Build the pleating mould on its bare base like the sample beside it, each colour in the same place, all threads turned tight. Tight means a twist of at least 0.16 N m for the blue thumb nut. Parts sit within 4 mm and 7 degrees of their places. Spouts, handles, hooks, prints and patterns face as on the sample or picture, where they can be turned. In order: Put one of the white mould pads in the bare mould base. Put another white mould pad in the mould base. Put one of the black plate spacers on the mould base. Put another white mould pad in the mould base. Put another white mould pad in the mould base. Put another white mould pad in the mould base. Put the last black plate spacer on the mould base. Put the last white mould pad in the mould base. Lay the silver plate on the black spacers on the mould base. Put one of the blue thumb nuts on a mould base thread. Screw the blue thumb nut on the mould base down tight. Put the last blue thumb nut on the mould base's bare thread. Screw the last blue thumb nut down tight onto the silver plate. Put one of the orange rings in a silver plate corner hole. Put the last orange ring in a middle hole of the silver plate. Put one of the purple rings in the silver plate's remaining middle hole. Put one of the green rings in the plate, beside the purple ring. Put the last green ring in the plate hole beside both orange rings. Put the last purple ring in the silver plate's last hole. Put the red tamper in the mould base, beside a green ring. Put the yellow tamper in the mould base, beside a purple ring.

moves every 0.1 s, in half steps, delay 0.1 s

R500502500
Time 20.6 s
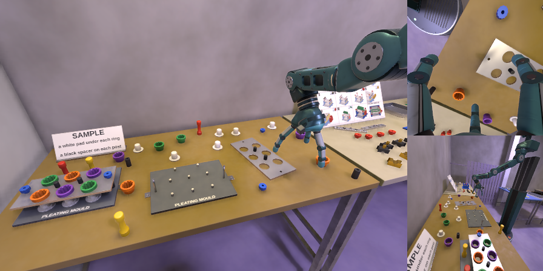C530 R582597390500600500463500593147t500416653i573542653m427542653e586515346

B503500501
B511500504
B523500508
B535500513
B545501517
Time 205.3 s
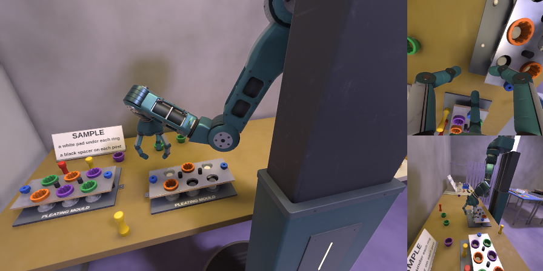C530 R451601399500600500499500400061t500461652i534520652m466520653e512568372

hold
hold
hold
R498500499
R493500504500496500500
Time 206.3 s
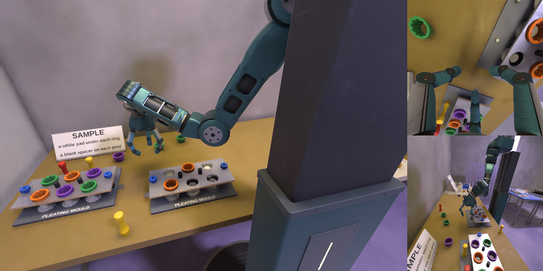C530 R440598405501600500516500401061t500461652i534520652m466520653e505565375

R381476560501446502500
R379476562501444502500
R383478561501446502500
R398484553499452502500
R416492543499460502500
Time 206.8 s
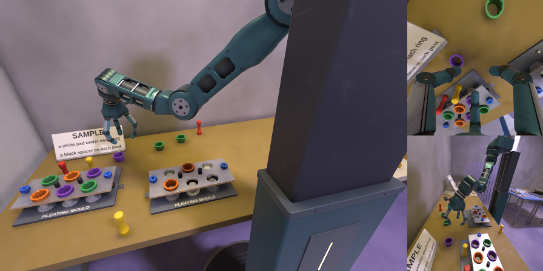C530 R409592421501600500562499422061t500461652i534520652m466520653e481544387

R441496530501472504500
R466498517501484504500
R485502508
R495502503
hold
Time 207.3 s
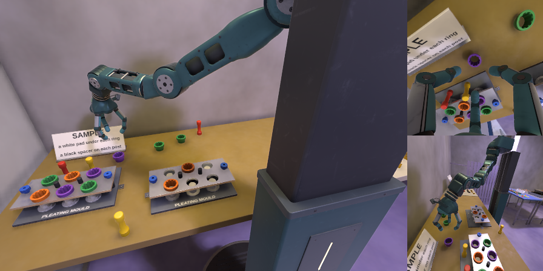C530 R400591425500600500572500431061t500461652i534520652m466520653e475533391

hold
R500502500500498500500
hold
hold
R500504500
R500512500e500510500
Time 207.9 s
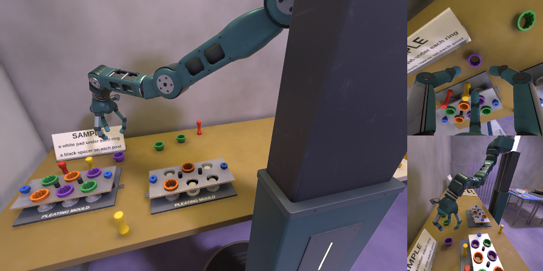C530 R400591425500600500573500431061t500461652i534520652m466520653e475534391

R500526500e500524500
R500542500e500540500
R500554500e500546500
R500558500e500548500
R500556500e500546500
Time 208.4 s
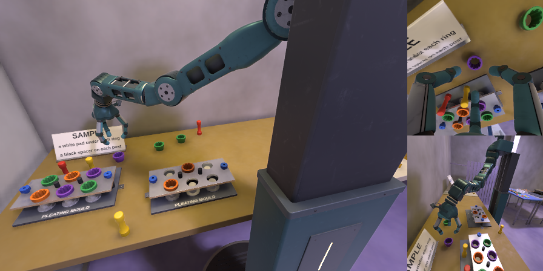C530 R400601425500600500573500431061t500461652i534520652m466520653e475543391

R500548500e500544500
R500544500e500544500
R500544500e500544500
R500538500e500546500
R500522500e500534500
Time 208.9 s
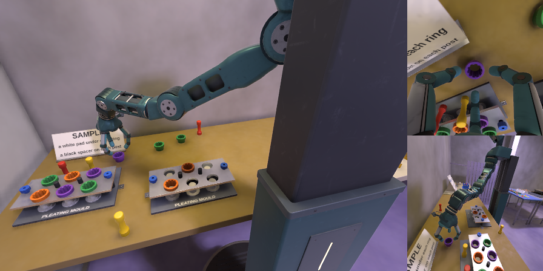C530 R400613425500600500573500431061t500461652i534520652m466520653e475555391

hold
hold
R500504500t500501500m501500500
R499514502500498500500t500505500i496498500m505497500
R501524504500494500500
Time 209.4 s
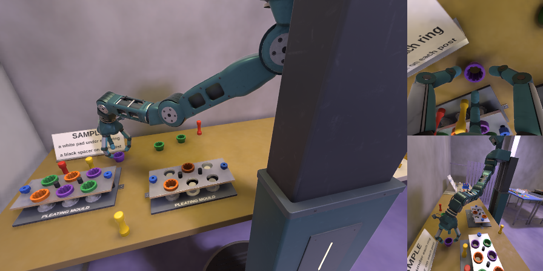C530 R400614425500600500573500432061t500461652i534520652m466519653e475556391

R501530504t500505500i496498500m505497500
R501530502t500505500i496498500m505497500
R500520500t500505500i496498500m505497500
Rt500505500i496498500m505497500
Rt500505500i496498500m505497500
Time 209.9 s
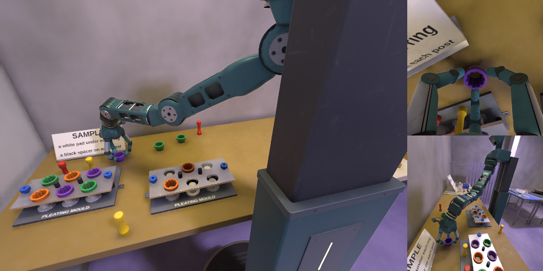C530 R400620426500600500575500433046t500469653i528516653m474515653e475556392

Rt500503499i496497499m505497498
R500504500500498500500t500508497i489494496m511494495
Rt500513495i483490493m517490492
Rt500513495i483490493
hold
R500500500
R500494500e498492499
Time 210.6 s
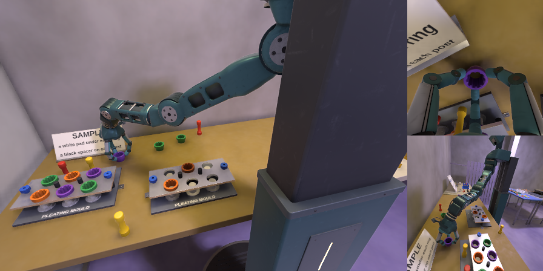C530 R400620426500600500575500434042t500471652i527515652m475514652e476556392

R500484500e498480499
R500470500e498466499
R500456500e500458500
R500446500e500454500
R500444500e500454500
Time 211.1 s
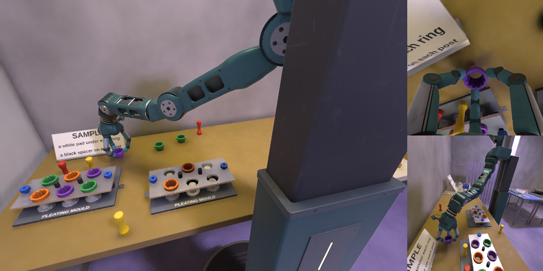C530 R400614426500600500575500434042t500471652i527515652m475514652e476550392

R500452500e500454500
R500456500e500454500
R500458500e500456500
R500458500e500456500
R500458500e500456500
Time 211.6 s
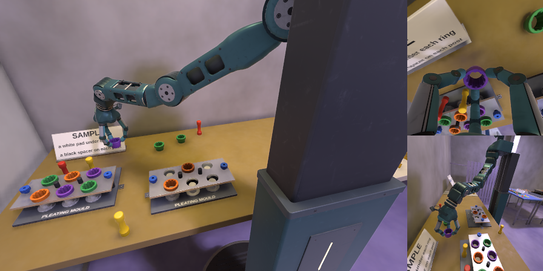C530 R400599426500600500575500434042t500471652i527515652m475514652e476537392

R500458500e500456500
R500462500e500456500
R500460500e500456500
R500460500e500456500
R500460500e500456500
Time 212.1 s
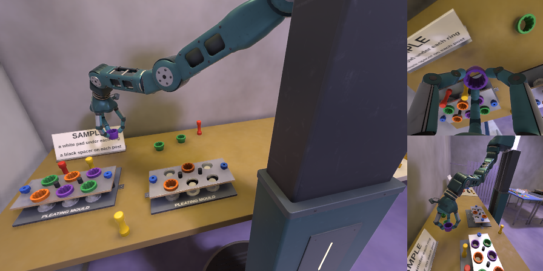C530 R400588426500600500575500434042t500471652i527515652m475514652e476525392

R502468501e500456500
R500480500e498464499
R500494500e498482499
hold
hold
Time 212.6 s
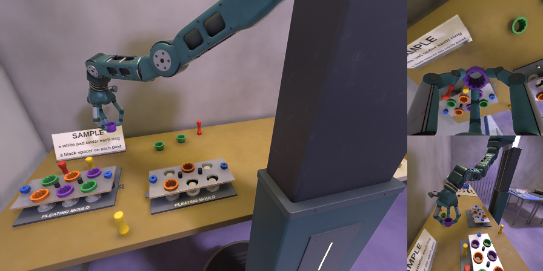C530 R400582426500600500575500434042t500471652i527515652m475514652e475518392

hold
hold
R502500499
R507500496500502500500
R523500486
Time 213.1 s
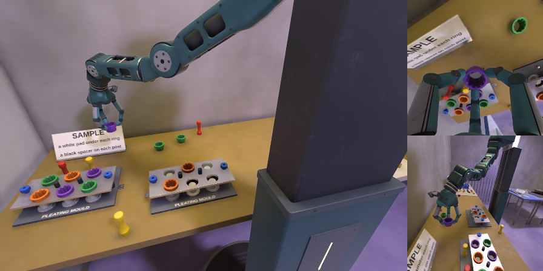C530 R400582425500600500575500434042t500471652i527515652m475514652e476519392

R542500473500504500500
R567500458500506500500
R583498448500508500500
R601498437500508500500
R611498429501510498500
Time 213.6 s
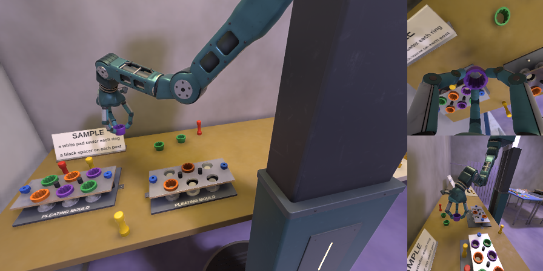C530 R418581414499600500571501430042t500471652i527515652m475514652e492540383

R619502423499510498500
R622502422499512498500
R622504422499512498500
R624508423499512498500
R622522422499510498500
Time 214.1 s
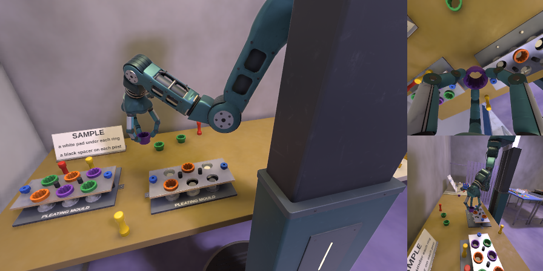C530 R449582395499600500564501423042t500471652i527515652m475514652e518556372

R622540422499510498500
R619560423501510498500
R614576428501510498500
R598580440498510499500
R577574452498508499500
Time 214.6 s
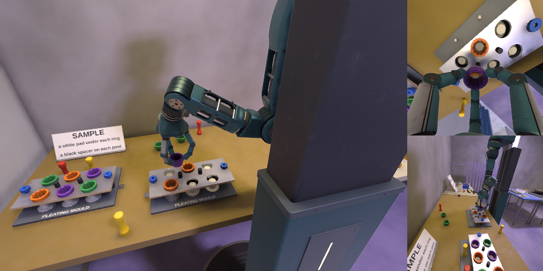C530 R476594377500600501558501418042t500471652i527515652m475514652e545560367

R549556469
R526536483
R509516492
hold
hold
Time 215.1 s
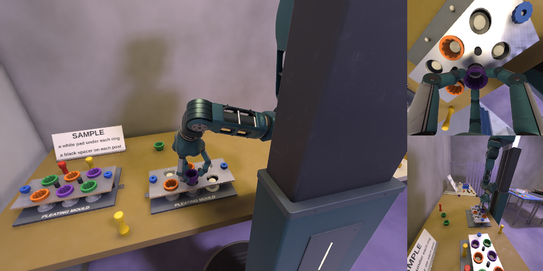C530 R485604372500600500555500417042t500471652i527515652m475514652e559559370

R500502500
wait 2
R499504502
R499506502500502500500
R499510502
R500512500
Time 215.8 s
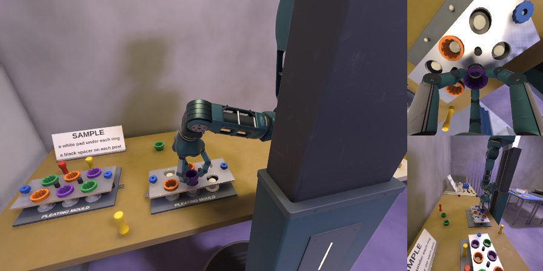C530 R485605372500600500555500416042t500471652i527515652m475514652e559559370

R500514500
R502514501
R502514501
R500514500
R500514500
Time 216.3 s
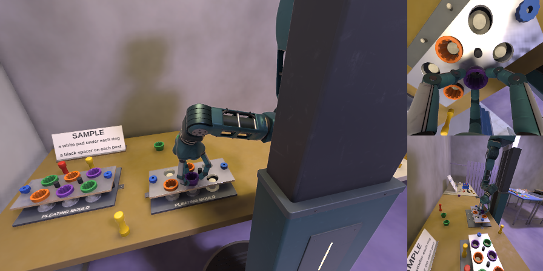C530 R485608372500600500555500416042t500471652i527515652m475514652e559559370

R500514500
R500514500
R500512500
hold
hold
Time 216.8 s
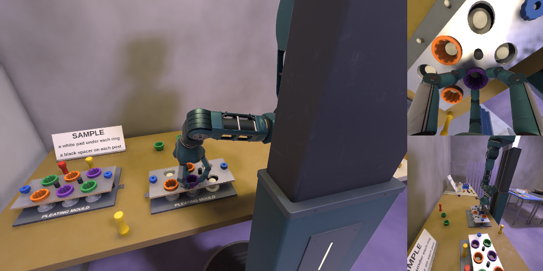C530 R485611372500600500555500416042t500471652i527515652m475514652e559559370

R500502500t500509497i488493496m512494496
R500500500t500503499i497498499m503498499
Rt500499500i501500500m499500500
Rt500499500i501501500m499501500
Rt500498500i501501500m499501500
Rt500498500i502501500m498501500
Rt500493500i505503500m494504500
R500498500t500493500i506503500m493504500
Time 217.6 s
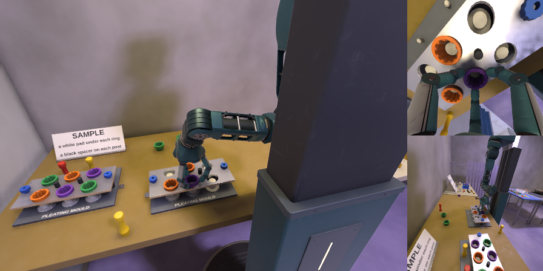C530 R485610372500600500555500416048t500468652i529517653m473516653e559559370

R499494502t500494500i504502500
R495480509
R488458519500504500500
R475448541500508500500
R459454567500510500500
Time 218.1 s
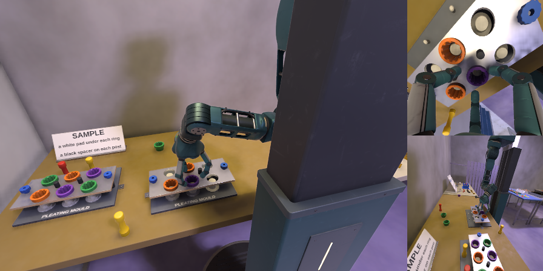C530 R484604375500600500553500415061t500461652i534520653m466520653e556559369

R445472592500510500500
R433488611500508500500
R428498620
R427502624
R427508624502498501500
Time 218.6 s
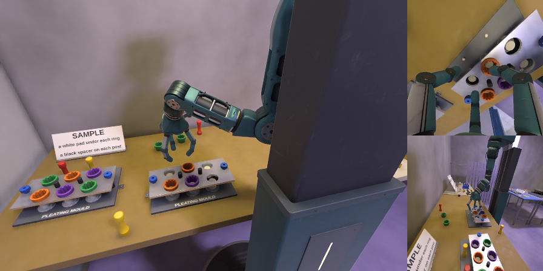C530 R468598400500600499548499412061t500461652i534520653m466520653e536559370

R427514624502494501500
R427528624502490501500
R427544622502488501500
R433556611502486501500
R442558595501488502500
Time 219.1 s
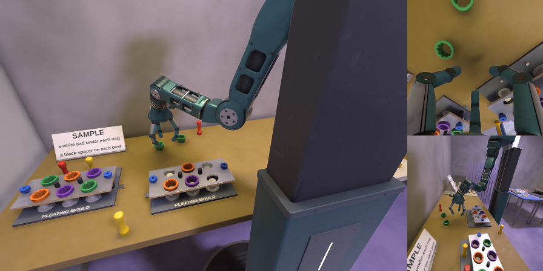C530 R450605432501600499554499416061t500461652i534520653m466520653e514552386

R456552570501490502500
R471538541
R484522518502496501500
R494510506
hold
